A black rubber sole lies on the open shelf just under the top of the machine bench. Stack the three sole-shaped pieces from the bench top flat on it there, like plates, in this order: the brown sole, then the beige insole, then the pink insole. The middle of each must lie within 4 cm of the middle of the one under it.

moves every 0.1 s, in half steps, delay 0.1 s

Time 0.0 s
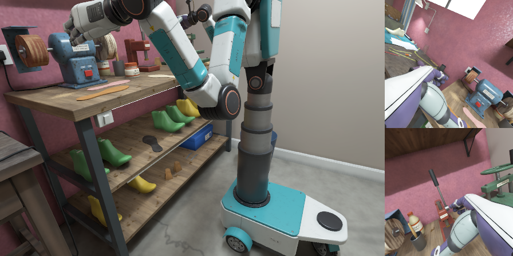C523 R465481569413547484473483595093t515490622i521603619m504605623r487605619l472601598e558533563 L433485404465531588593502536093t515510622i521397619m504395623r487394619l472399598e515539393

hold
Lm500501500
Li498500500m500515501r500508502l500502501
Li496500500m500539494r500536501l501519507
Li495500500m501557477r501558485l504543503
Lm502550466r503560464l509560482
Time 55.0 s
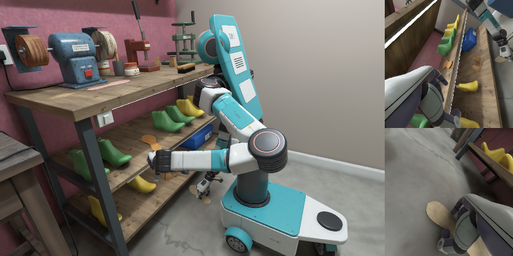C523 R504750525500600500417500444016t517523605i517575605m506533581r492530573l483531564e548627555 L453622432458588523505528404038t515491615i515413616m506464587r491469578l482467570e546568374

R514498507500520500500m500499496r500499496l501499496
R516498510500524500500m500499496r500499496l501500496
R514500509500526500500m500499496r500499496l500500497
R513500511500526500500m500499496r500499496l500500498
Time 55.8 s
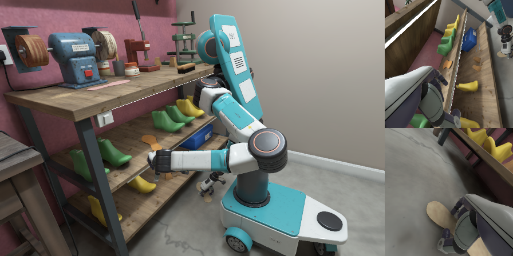C523 R510750529501600500403501475015t516523605i517575605m507531572r492528566l483531557e566630550 L453622432458588523505528404038t515491615i515413616m506464587r491469578l482467570e546568374

R514500509499524502500m500501498r500501498
R514500509502524501500
R514500509502526501500
R516500510500526500500e521500469
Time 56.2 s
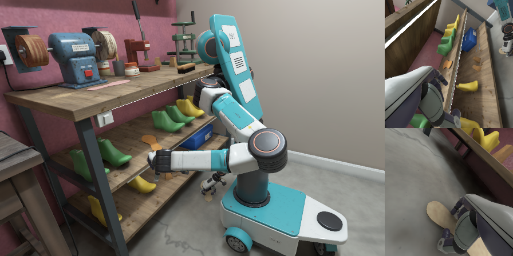C523 R513750531500600500400500494016t516523605i517575605m507532570r492529565l483531557e573631543 L453622432458588523505528404038t515491615i515413616m506464587r491469578l482467570e546568374

R514500509500526500500e518500472
R514500509500524500500e517500468
R516500510500524500500e514500465
R514498509502524501500e511498468
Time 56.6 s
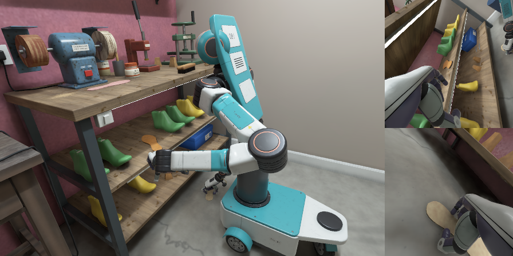C523 R516750533500600499401500513016t516523605i517575605m507532570r492529565l483531557e578631537 L453622432458588523505528404038t515491615i515413616m506464587r491469578l482467570e546568374

R514498509502526501500
R514500509500526500500
R514500509500522500500
R509500505500514500500
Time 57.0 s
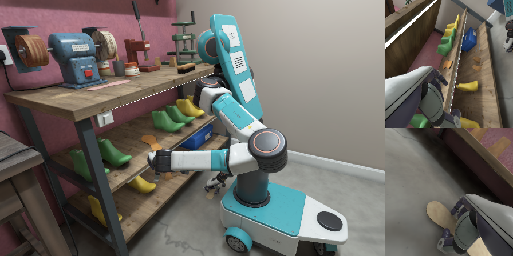C523 R520750535500600499405500532016t516523605i517575605m507532570r492529565l483531557e580630530 L453622432458588523505528404038t515491615i515413616m506464587r491469578l482467570e546568374

hold
hold
hold
R500502500
Rt501506499i501492498r500500498
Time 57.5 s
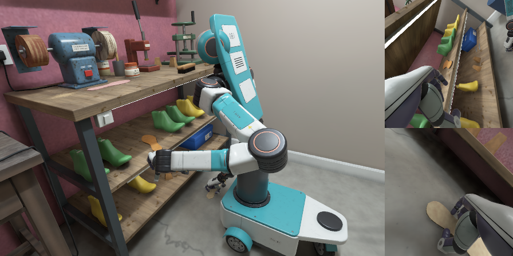C523 R520750536500600500407500536016t516523605i517575605m507532570r492529565l483531557e580630528 L453622432458588523505528404038t515491615i515413616m506464587r491469578l482467570e546568374

Rt500502499i500497499r500500499
R500498500t500499500i500501500r500500501
R500496500r500500501
R498492499i500501500r500500499
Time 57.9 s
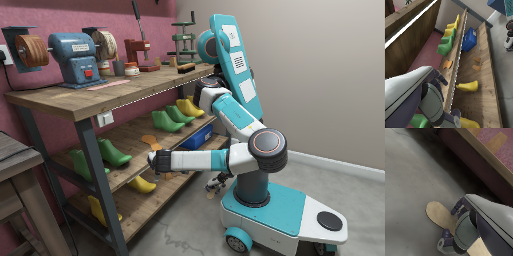C523 R520750536500600500407500536016t516522605i517575605m507532570r492529565l483531557e580630529 L453622432458588523505528404038t515491615i515413616m506464587r491469578l482467570e546568374

R499488497t500499500i500501500m500500502r500500501l500500501
R501484503t499495502i499504502m500502508r499500503l499501505
R506486515t499491504i499507507m500502509r499502506l500500505
R508490526502502501500t499491505i499507508m500502509r499502506l500501509
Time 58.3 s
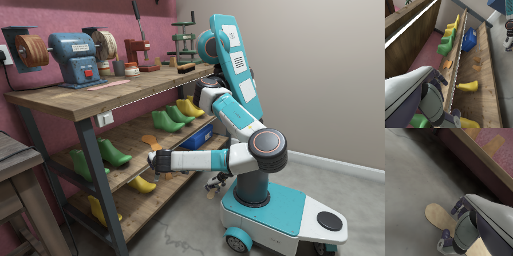C523 R520748536500600499407500536019t516520605i516577605m507533572r492528567l483531559e583630525 L453622432458588523505528404038t515491615i515413616m506464587r491469578l482467570e546568374

R510492531502504501500t499494504i499504504m500502508r500502505l500500505
R511492529m500502507
R506494519m500502505r500501503l500501502
Rl500501502
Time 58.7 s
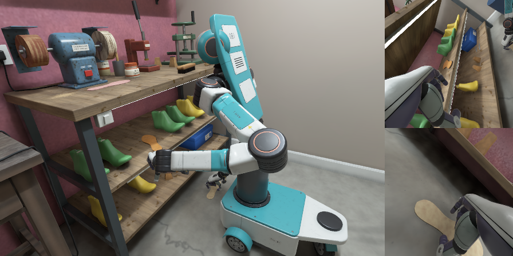C523 R522746542500600500407500538033t515512611i515584612m507535584r492531574l482531565e586629526 L453622432458588523505528404038t515491615i515413616m506464587r491469578l482467570e546568374

Rl500501502
Rm500500501r500500502l500501504
R498502499
R498506499
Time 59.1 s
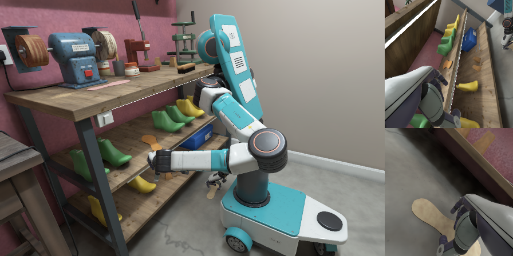C523 R522746543500600500407500538034t515511611i515584612m507536586r492531578l482532569e586629526 L453622431458588523505528404038t515491615i515413616m506464587r491469578l482467570e546568374

R500512500
R500516500
R501514503
R500512500
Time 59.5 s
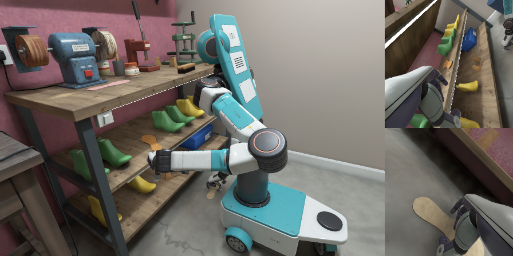C523 R522749543499600500407499538034t515511611i515584612m507536587r492531578l482532570e584629530 L453622432458588523505528404038t515491615i515413616m506464587r491469578l482467570e546568374

R500510500t500502498i500498498
R502514501t501507497i501495494
R502516501t502507497
R499514502t502507498i502492497
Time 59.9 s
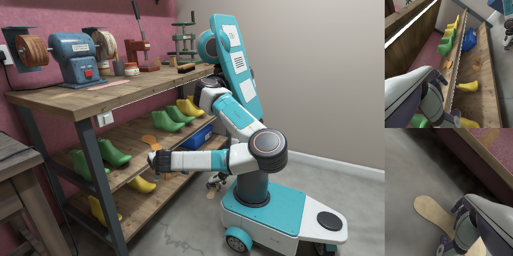C523 R523750543500600500407500538031t515514607i515583608m507536587r492531578l482532570e582630533 L453622431458588523505528404038t515491615i515413616m506464587r491469578l482467570e546568374

R493510502500500500500t501505498i501494498
Rt501505498
Rt500505498i500494500
R489508501t500505498
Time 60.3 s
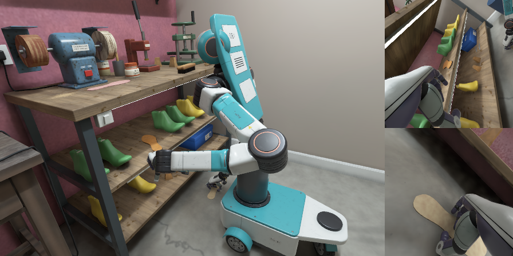C523 R524751543502600500407502537025t517517606i516579605m507536587r492531578l482532570e582630532 L453622431458588523505528404038t515491615i515413616m506464587r491469578l482467570e546568374

Rt499502500i500499500
Rt500506499i501495499m500499497r500499496l501499498
R492504499t500509498i501492498m500498496l501499496
Ri501491498m500498496r500499496
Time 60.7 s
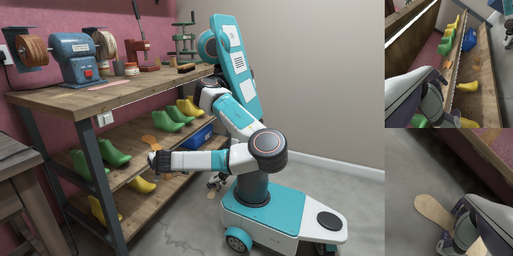C523 R523751543501600500407501537022t517519606i516578604m507536585r492531577l482532569e581630533 L453622431458588523505528404038t515491615i515413616m506464587r491469578l482467570e546568374

R492500499t500510498m500498496r500499496l502499496
Rm500498496r500499496l502500496
R492498499m500499496r500499496l501500496
R496496501m500499496r500499496l501499496
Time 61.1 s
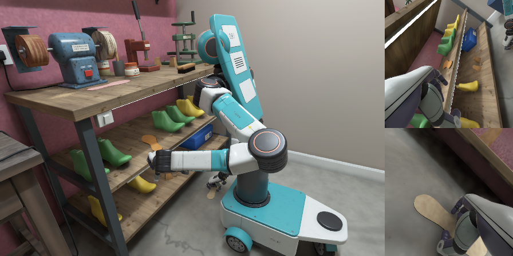C523 R523751543501600500407501537021t516519606i516578605m507533580r492530573l484531563e581630532 L453622431458588523505528404038t515491615i515413616m506464587r491469578l482467570e546568374

R497496501m500499496r500499496l500499496
R500496500m500499496r500499496
Rm500499496r500499496
Rm500500496r500500496l500501499
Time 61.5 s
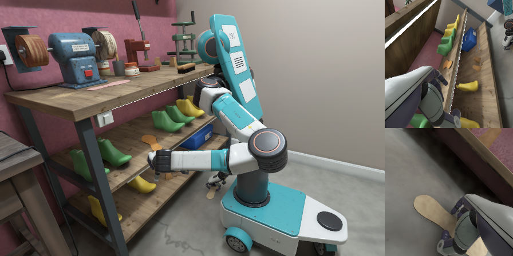C523 R522750543500600500407500537020t516520606i516578605m507532575r492528568l483530559e582630532 L453622432458588523505528404038t515491615i515413616m506464587r491469578l482467570e546568374

hold
hold
R500496500t501513496i502487496m500500498r500500497l501500500
R500492500i502486496
R500490500t501514496
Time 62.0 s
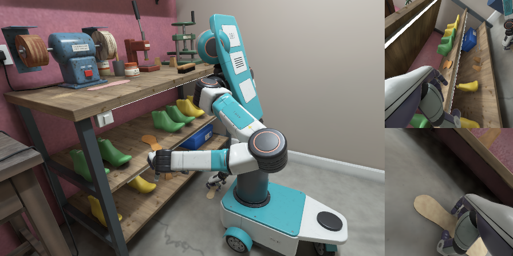C523 R522750543500600500407500537020t516520606i516578605m507532572r492529566l483531557e582630532 L453622432458588523505528404038t515491615i515413616m506464587r491469578l482467570e546568374

R501486498t501514495
R497482497
R499478497
R499472502
